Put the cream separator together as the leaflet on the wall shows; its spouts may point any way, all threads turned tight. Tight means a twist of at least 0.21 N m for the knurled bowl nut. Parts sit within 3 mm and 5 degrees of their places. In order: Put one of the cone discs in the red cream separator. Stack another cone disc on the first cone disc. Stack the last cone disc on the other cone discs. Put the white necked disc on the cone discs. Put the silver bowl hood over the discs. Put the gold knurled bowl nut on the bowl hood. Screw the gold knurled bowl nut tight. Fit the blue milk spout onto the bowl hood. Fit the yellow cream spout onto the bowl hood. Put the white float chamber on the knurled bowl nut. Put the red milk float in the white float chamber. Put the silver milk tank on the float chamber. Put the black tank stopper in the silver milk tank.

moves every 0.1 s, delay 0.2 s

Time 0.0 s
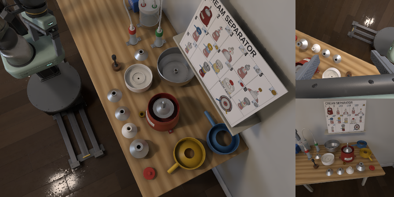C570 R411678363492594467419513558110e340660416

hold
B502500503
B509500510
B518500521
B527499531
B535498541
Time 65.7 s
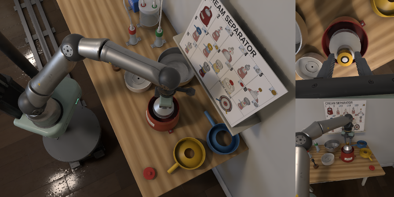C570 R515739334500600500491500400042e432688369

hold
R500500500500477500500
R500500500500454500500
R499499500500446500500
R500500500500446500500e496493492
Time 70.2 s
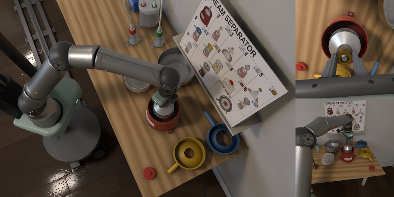C570 R515739334500600500576500565031e427679355

R500501501500554500500
R501501501500554500500
R501501501500554500500
R501501501500554500500e505509513
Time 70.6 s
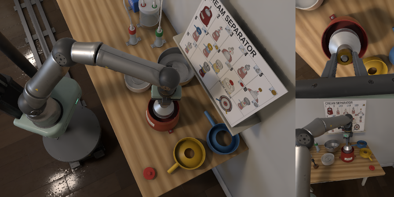C570 R515739334500600500599500487031e428681360

R501501501500554500500
R501501501500554500500
R501501500500554500500
R501501500500551500511
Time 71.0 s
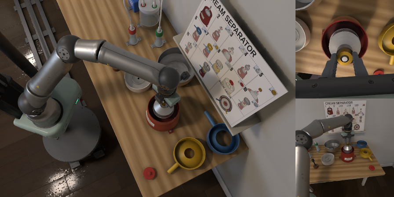C570 R515739334500600500557500418031e430685365

R501501500500531500500
R501500500500510500500
R500499500
hold
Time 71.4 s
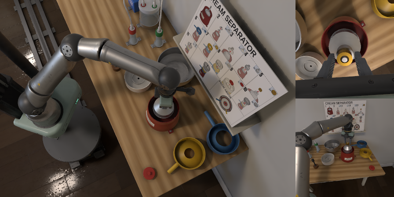C570 R515740334500600500492500400042e432688368

hold
R500500500500477500500e499498498
R500500500500454500500
R500500500500447500500
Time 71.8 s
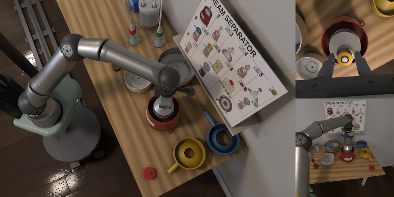C570 R515739334500600500495500400042e432688368

R500500500500447500500
R500500500500446500500
R500500500500447500500e496494491
R500500500500447500500
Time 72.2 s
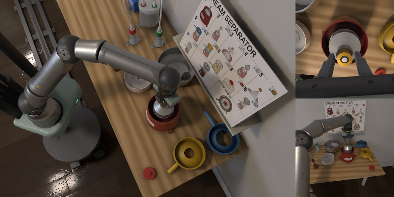C570 R515739335500600500570500428042e430684364

R500500500500446500500
R500499499500447500500
R500500500500447500500
R500500500500446500500e498496491
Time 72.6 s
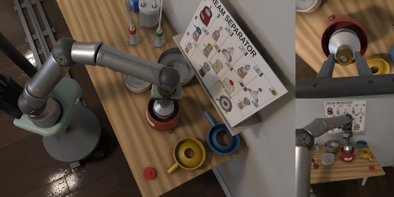C570 R515739334500600500600500503042e428681360

R500500500500447500500
R500500501500447500500
R500500499500447500500
R500500499500447500500
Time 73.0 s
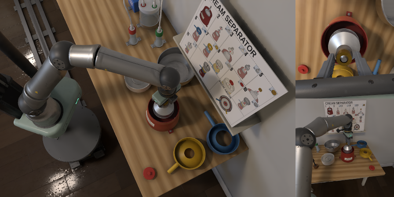C570 R515739335500600500566500575042e427679355

R500500500500446500500
R500500500500446500500e499498493
R500500500500447500500
R500500500499447500500
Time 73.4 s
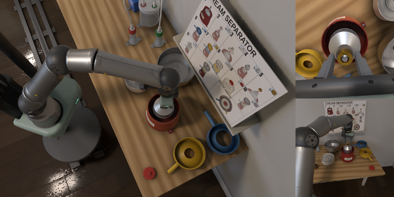C570 R515739334500600500489500599042e426677350

R500500500500446500500
R500500501500446500500
R500500500500447500500
R500500500500447500500
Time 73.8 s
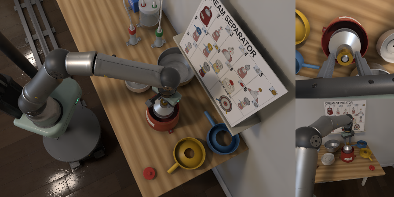C570 R515739334500600500419500559042e426676346

R500500500500447500500e499499494
R500500500500447500500
R500500500500450500500
R500500499500470500500
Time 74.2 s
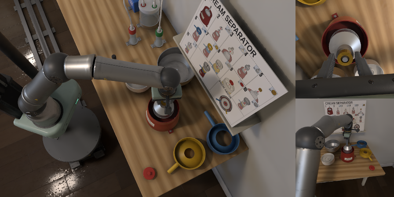C570 R515739334500600500402500481042e425676342

R500500500500490499500
R500500501
R499500500500500500460
R500500500500501500460
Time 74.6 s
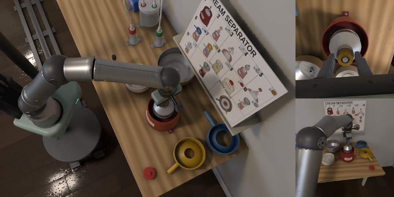C570 R515739334500600500416500446042e425676340

R501500500500501500469
hold
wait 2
R501500500500523500500
R501500500500546500500
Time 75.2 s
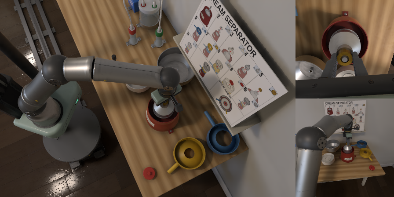C570 R515739334500600500416500446031e425675340

R501500500500554500500
R501500500500552500500
R501500500500540500500
R501500500500526500500e502501508
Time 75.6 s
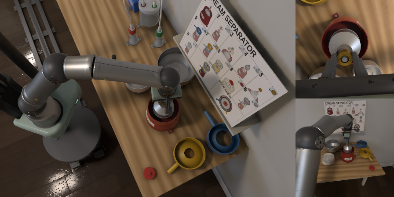C570 R515739334500600500400500498031e425676342

R501500500500520500500
R501500500500519500500
R501500500500518500500
R501500500500521500500
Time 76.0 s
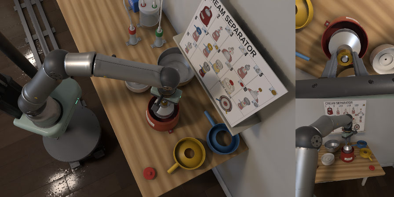C570 R515739334500600500410500544031e425676345

R501500500500534500500
R501500500500545500500
R501500500500538500500
R501500500500526500500
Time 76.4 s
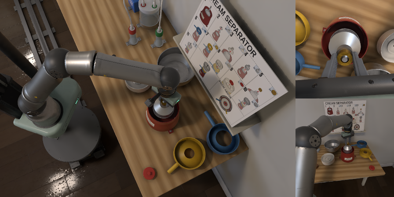C570 R515739334500600500433500574031e425676347

R501500500500520500500
R501500500500519500500
R501500500500518500500
R501500500500521500500
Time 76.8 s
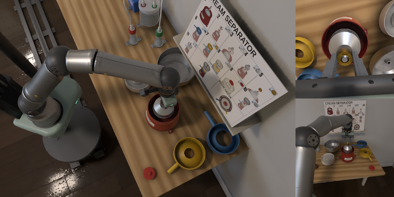C570 R515739334500600500472500596031e426677349

R501500500500534500500e502503509
R501500500500548500500
R501500500500554500500
R501500500500552499500
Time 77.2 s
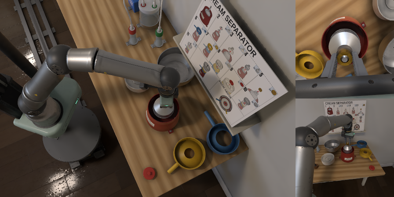C570 R515739334500600500510500599031e426677351

R501500500500539499500
R501500500500526500500
R501500500500519500500
R501500500500518499500e501503506
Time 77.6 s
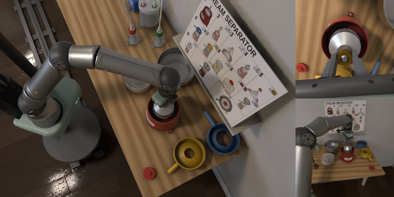C570 R515740334500600500574500568031e427679355

R501500500500518499500
R500500500500495500500
hold
hold
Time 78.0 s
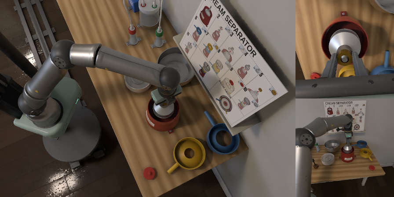C570 R515740334500600500590500544031e428680357

hold
hold
R500500500500516500500
R500500500500533500500
R500500500500539500500
